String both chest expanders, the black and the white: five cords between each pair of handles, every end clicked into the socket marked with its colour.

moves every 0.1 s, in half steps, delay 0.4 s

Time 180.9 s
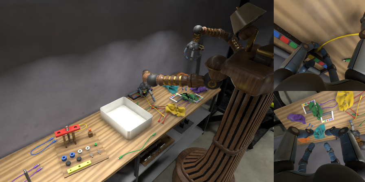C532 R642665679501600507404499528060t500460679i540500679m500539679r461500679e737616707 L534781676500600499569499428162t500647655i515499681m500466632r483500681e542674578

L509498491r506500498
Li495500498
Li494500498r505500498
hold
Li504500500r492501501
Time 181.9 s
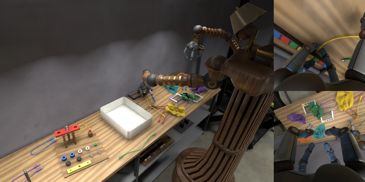C532 R642665679501600507404499528060t500460679i540500679m500539679r461500679e737616707 L535780676500600500569500428162t500647655i512499682m500466632r483500682e541674577

Li501500498r506500497
Li499500498
Li499500498
hold
hold
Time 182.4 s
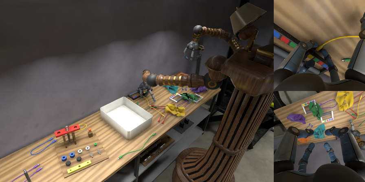C532 R642665679501600507404499528060t500460679i540500679m500539679r461500679e737616707 L535780676500600500569500428162t500647655i521500682m500466632r476500681e541674577

Li505500500r495500500
hold
hold
hold
hold
hold
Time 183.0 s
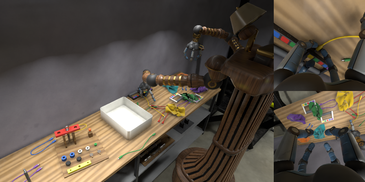C532 R642665679501600507404499528060t500460679i540500679m500539679r461500679e737616707 L535780676500600500569500428162t500647655i522500679m500466632r478500679e541674577

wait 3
L502486498
L502472498
L500458498
L502450500e494474503
L504456497e497478505
L502466498e499484504
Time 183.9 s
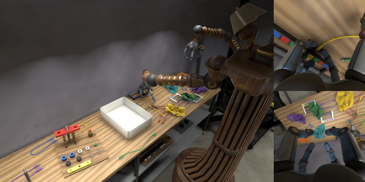C532 R642665679501600507404499528060t500460679i540500679m500539679r461500679e737616707 L535779675500600500569500428162t500647655i525500679m500466632r475500679e541674577

L502482498
hold
hold
hold
hold
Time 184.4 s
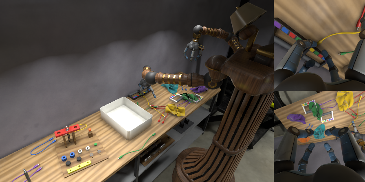C532 R642665679501600507404499528060t500460679i540500679m500539679r461500679e737616707 L535768675500600500569500428162t500647655i525500679m500466632r475500679e538667575

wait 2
L493502497
L485504494502502500500
L483506492
L485504492500502500500
L491502495
hold
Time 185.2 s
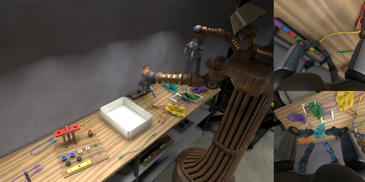C532 R642665679501600507404499528060t500460679i540500679m500539679r461500679e737616707 L535768675500600500569500428162t500647655i525500679m500466632r475500679e538667575

hold
hold
hold
hold
hold
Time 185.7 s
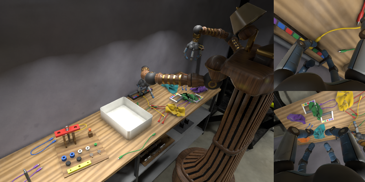C532 R642665679501600507404499528060t500460679i540500679m500539679r461500679e737616707 L531770674501600500568500427162t500647655i525500679m500466632r475500679e538668574

Li495500500r505500500
hold
hold
hold
hold
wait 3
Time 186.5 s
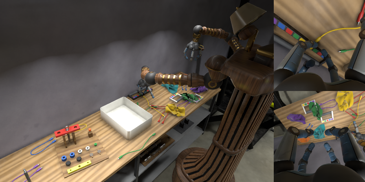C532 R642665679501600507404499528060t500460679i540500679m500539679r461500679e737616707 L531770674500600500568500427162t500647655i520500679m500466632r479500679e538668574

hold
L508508499500502502500
L514518498500504502500
L518530497500506500500
L518536499500506500500
L514536498e514520514
L508530497e512514514
L504522499
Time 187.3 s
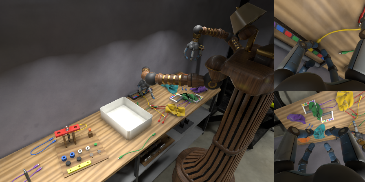C532 R642665679501600507404499528060t500460679i540500679m500539679r461500679e737616707 L533773674500600500566500425162t500647655i520500679m500466632r480500679e539669574

L502518498
L500508498
Lr500499500
Li501500500
Lr500498500
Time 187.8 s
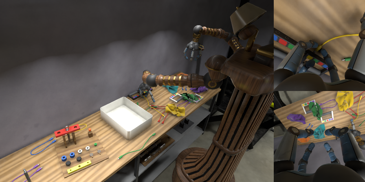C532 R642665679501600507404499528060t500460679i540500679m500539679r461500679e737616707 L535782674500600500565500424162t500647655i520500679m500466632r480500679e541674576

Li492500499r508498499
L502502498i486500494r514499494
Li488500494r512500494
Li494500496r506501496
Li495500497
Lr505501498
Li496499498
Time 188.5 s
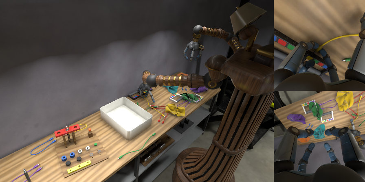C532 R642665679501600507404499528060t500460679i540500679m500539679r461500679e737616707 L535782674500600500565500424162t500647655i515500678m500466632r485499678e541675576

hold
Lr504501498
hold
hold
L502498498
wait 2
L504490497
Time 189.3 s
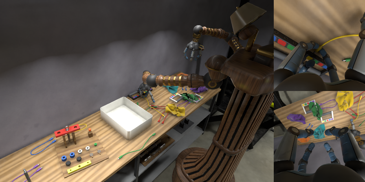C532 R642665679501600507404499528060t500460679i540500679m500539679r461500679e737616707 L535782674500600500565500424162t500647655i515500678m500466632r486499678e541675576

L507482495500498500500
L509476495500494500500
L511474494500494500500
L509476495500494500500
L507482495
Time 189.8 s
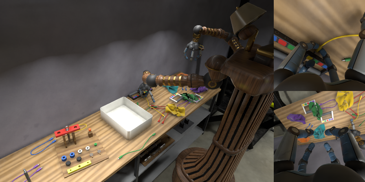C532 R642665679501600507404499528060t500460679i540500679m500539679r461500679e737616707 L535781674500600500565500424162t500647655i515500678m500466632r485500678e541674576

L504490497500498500500
hold
hold
hold
hold
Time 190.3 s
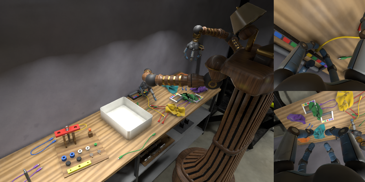C532 R642665679501600507404499528060t500460679i540500679m500539679r461500679e737616707 L537776673499600500569500427162t500647655i515500678m500466632r485500678e539672573

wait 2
L500506500
L498514502
L497518507502500498500e511508519
L493518507e513512518
L491512509e515514520
L493506509e513508522
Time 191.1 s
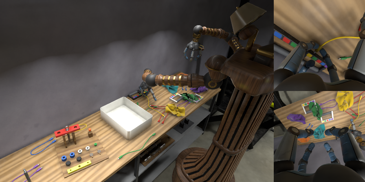C532 R642665679501600507404499528060t500460679i540500679m500539679r461500679e737616707 L537777673500600500569500427162t500647655i515500678m500466632r485500678e539672574

L493500507
L495496505
hold
L500498500
L500498498
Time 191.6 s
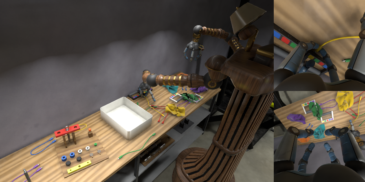C532 R642665679501600507404499528060t500460679i540500679m500539679r461500679e737616707 L535781676501600500569500427162t500647655i515500678m500466632r485500678e542674577

hold
hold
hold
hold
Li484500490r516500490
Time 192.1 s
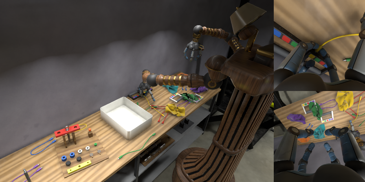C532 R642665679501600507404499528060t500460679i540500679m500539679r461500679e737616707 L534781677501600501569500427162t500647655i515500678m500466632r485500678e542674578

hold
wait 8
L500500500
hold
L500498502
L498498502
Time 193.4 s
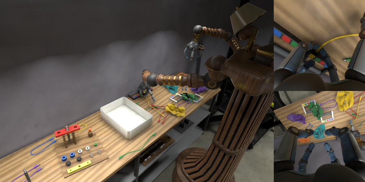C532 R642665679501600507404499528060t500460679i540500679m500539679r461500679e737616707 L534781677501600501569500427162t500647655i514500677m500466632r487500677e542674578

hold
L498500500
hold
L498500502
hold
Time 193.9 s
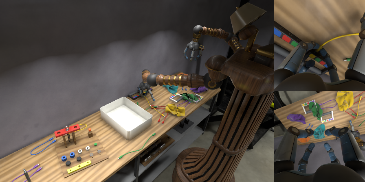C532 R642665679501600507404499528060t500460679i540500679m500539679r461500679e737616707 L534781677501600500569500427162t500647655i514501677m500466632r487502677e542674579

hold
L498498500
hold
hold
L498500500
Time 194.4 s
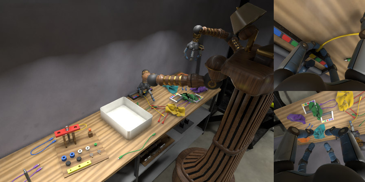C532 R642665679501600507404499528060t500460679i540500679m500539679r461500679e737616707 L534781678501600500569500427162t500647655i514502677m500466632r487503677e543675579

L498500502
L498498502
hold
hold
L496498503
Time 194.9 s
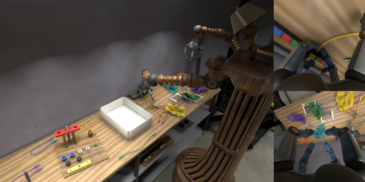C532 R642665679501600507404499528060t500460679i540500679m500539679r461500679e737616707 L533781678501600500569500427162t500647655i514503677m500466632r487503677e543675580

hold
hold
hold
L496498501
hold
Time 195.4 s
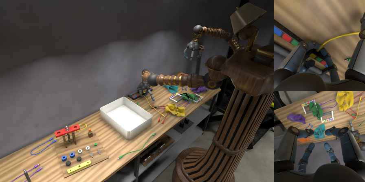C532 R642665679501600507404499528060t500460679i540500679m500539679r461500679e737616707 L533781678501600500569500427162t500647655i514503676m500466632r487505677e543675580

L496498503
hold
L498498500
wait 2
Li508500501r492500501
hold
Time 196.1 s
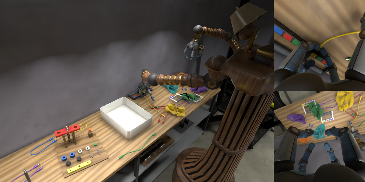C532 R642665679501600507404499528060t500460679i540500679m500539679r461500679e737616707 L533781679501600500569500427162t500647655i511502675m500466632r489504675e543675580

Li508500500r492500500
Li508500500r492500500
Li504499502r498498501
Li498498502r501497502
Li494498500r505497501
Li495499501r504498501
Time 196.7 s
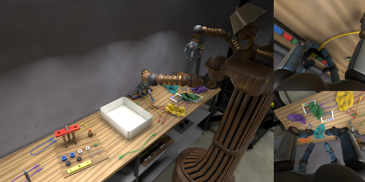C532 R642665680501600507404499528060t500460679i540500679m500539679r461500679e737616707 L532781679501600501569500427162t500647655i518502675m500466632r482504675e543675580

Li499500502r501499502
Li501500503
hold
hold
L507498491
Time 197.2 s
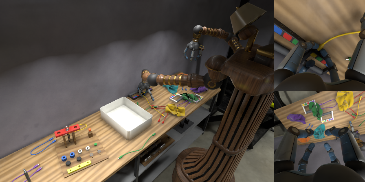C532 R642665679501600507404499528060t500460679i540500679m500539679r461500679e737616707 L532781679501600501569500427162t500647655i516500677m500466632r483501677e543675580

L514498484
L519498479
L521498479
L517502481500498500500
L512506486
L507504493
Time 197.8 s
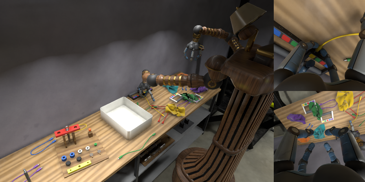C532 R642665679501600507404499528060t500460679i540500679m500539679r461500679e737616707 L534781677500600501569500427162t500647655i517500679m500466632r482500679e542675578

L503502495
hold
Li501500500
Li491501498r508501499
Li492501499
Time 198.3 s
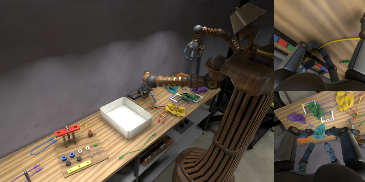C532 R642665679501600507404499528060t500460679i540500679m500539679r461500679e737616707 L537782674500600501569500428162t500647655i517500679m500466632r483500679e541676574

hold
hold
Li496500499
hold
Li496500499
hold
Lr502500499
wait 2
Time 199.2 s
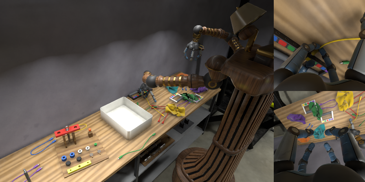C532 R642665679501600507404499528060t500460679i540500679m500539679r461500679e737616707 L537782674500600501569500428162t500647655i510500679m500466632r488500679e541676574

L500500500
L497498505
L495498507r503500499e509496521
L493496507i495499498r505499499
L491496507i495499498r505499499
L493496507i494499498
hold
Li494496498r505496498
Li495496498
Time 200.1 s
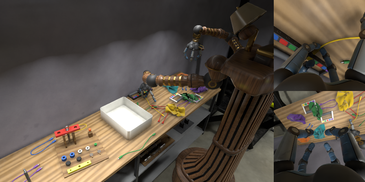C532 R642665679501600507404499528060t500460679i540500679m500539679r461500679e737616707 L536781675501600500569500428162t500647655i510503679m500466632r487502680e541675576

hold
hold
L494498503
L493498505
L495498505
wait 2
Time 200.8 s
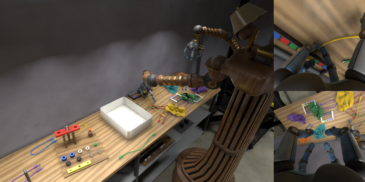C532 R642665679501600507404499528060t500460679i540500679m500539679r461500679e737616707 L536781676501600500569500428162t500647655i510504680m500466632r487504681e542675577

L496496503
L496494503
hold
L496494501
L498492500
L498492500
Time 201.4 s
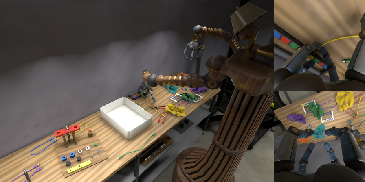C532 R642665679501600507404499528060t500460679i540500679m500539679r461500679e737616707 L535781676501600500569500428162t500647655i510505680m500466632r487505681e542675578

L498494500
L498494500
hold
hold
hold
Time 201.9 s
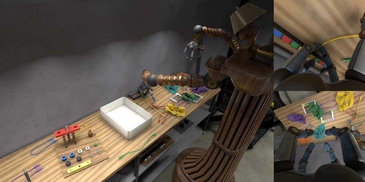C532 R642665679501600507404499528060t500460679i540500679m500539679r461500679e737616707 L535780676501600500569500428162t500647655i510504680m500466632r488504681e542674578

Li508500501r495500500
Lr492500501
hold
Li505500501
Li501499499r500499499
Li500498499r502498498
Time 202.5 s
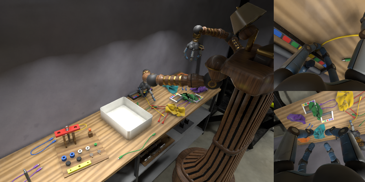C532 R642665679501600507404499528060t500460679i540500679m500539679r461500679e737616707 L535780676501600500569500428162t500647655i509503680m500466632r488503680e542674577

Li500498498r502498498
Li501498499r501498499
hold
hold
L503502495
L503508493
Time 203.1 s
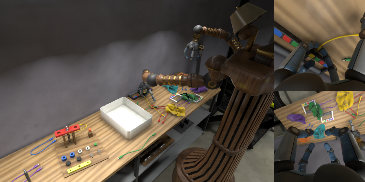C532 R642665679501600507404499528060t500460679i540500679m500539679r461500679e737616707 L535780677500600501569500428162t500647655i516501679m500466632r483501679e542674577

L503510493
L505510493
hold
L503502495r499500500
Lr498500500
Lr496501501
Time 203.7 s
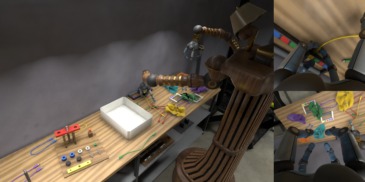C532 R642665679501600507404499528060t500460679i540500679m500539679r461500679e737616707 L535781676500600501569500428162t500647655i517500679m500466632r483500679e542675577

Li501501500r496501501
Li502501501r496501502
Lr496501502
Li503501501
Li503501502r497501503
Lr498501503
Li491500498r508500499
Li484500492r515500492
hold
Li489500493r511500493
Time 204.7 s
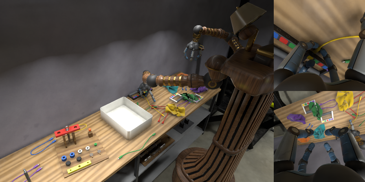C532 R642665679501600507404499528060t500460679i540500679m500539679r461500679e737616707 L535782675500600501569500428162t500647655i518500679m500466632r483500679e542675576

Lr510500494
Li490499494
hold
Lr510500495
hold
hold
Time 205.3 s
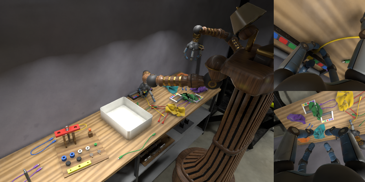C532 R642665679501600507404499528060t500460679i540500679m500539679r461500679e737616707 L535782675500600501569500428162t500647655i513500678m500466632r487500678e542675576

L502500500
L500498500
hold
L500496502500500500500
hold
L498496500
hold
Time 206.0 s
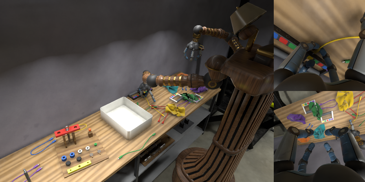C532 R642665679501600507404499528060t500460679i540500679m500539679r461500679e737616707 L535782675500600500569500428162t500647655i513500678m500466632r487501678e542675577

hold
L498496500
L496496501
L496496501
L496496503
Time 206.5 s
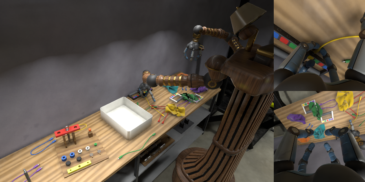C532 R642665679501600507404499528060t500460679i540500679m500539679r461500679e737616707 L535782676501600500569500428162t500647655i513501678m500466632r487502678e542675577

hold
L496496501
hold
hold
hold
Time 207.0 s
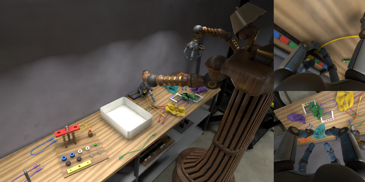C532 R642665679501600507404499528060t500460679i540500679m500539679r461500679e737616707 L535782676501600500569500428162t500647655i513503678m500466632r486503678e542675577

L496496501
hold
L496496503
hold
hold
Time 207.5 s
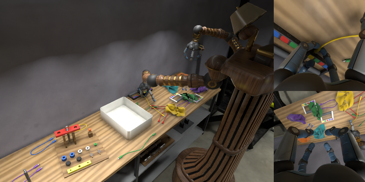C532 R642665679501600507404499528060t500460679i540500679m500539679r461500679e737616707 L535781676501600500569500428162t500647655i513503678m500466632r486503678e542675578

hold
L496498501
hold
L496496503
L494496503
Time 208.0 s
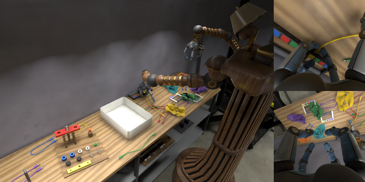C532 R642665679501600507404499528060t500460679i540500679m500539679r461500679e737616707 L534781677501600500569500428162t500647655i513503678m500466632r486503678e542675578

L496498503
hold
hold
hold
L496496503
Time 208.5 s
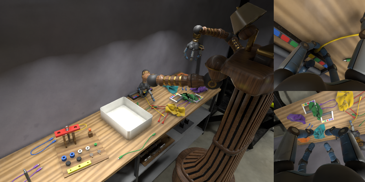C532 R642665679501600507404499528060t500460679i540500679m500539679r461500679e737616707 L534781677501600500569500428162t500648655i513504678m500466632r486504678e543675578

L494496503
L494496503
L494496503
hold
hold
L494498503
